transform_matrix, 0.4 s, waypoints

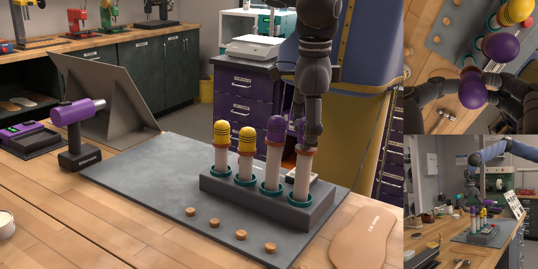R 727 187 1099, -7 0 -100, -86 -50 6, 29, tips 0 -26 158, 15 25 160, -15 26 160. Base. Camera 1459 473 1428, -73 -56 -39, -61 79 0
matrix: 0.499 -0.864 -0.066 0.727 -0.866 -0.500 0.003 0.187 -0.036 0.055 -0.998 1.099; gripper: 0.029; thumb: 0.000 -0.026 0.158; index: 0.015 0.025 0.160; middle: -0.015 0.026 0.160
base: 0.000 0.000 0.000

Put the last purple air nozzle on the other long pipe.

matrix: 0.499 -0.864 -0.065 0.726 -0.866 -0.500 0.004 0.188 -0.036 0.054 -0.998 1.085; gripper: 0.014; thumb: 0.000 -0.009 0.150; index: 0.015 0.009 0.153; middle: -0.015 0.009 0.152
